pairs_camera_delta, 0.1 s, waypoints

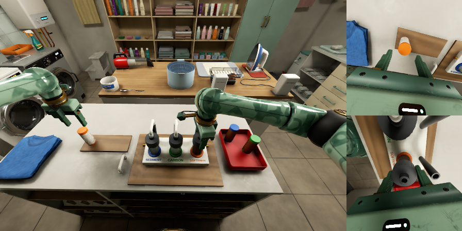R 112 102 540, 0 70 71, -11 -70 70, 57. L -429 34 568, 0 71 71, 100 1 -1, 62. Base. Head 0 45. Camera 590, 0 -71 -71

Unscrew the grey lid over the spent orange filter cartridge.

R: position x=-2 y=+3 z=+0 rotation rx=+0.0 ry=-6.3 rz=-6.7 grip=-10 | L: position x=+0 y=+0 z=+0 rotation rx=-0.2 ry=-0.3 rz=+0.3 grip=+1 | base forward=+0 left=+0 turn_left=+0.0 | head pan=-0.1 tilt=+0.0
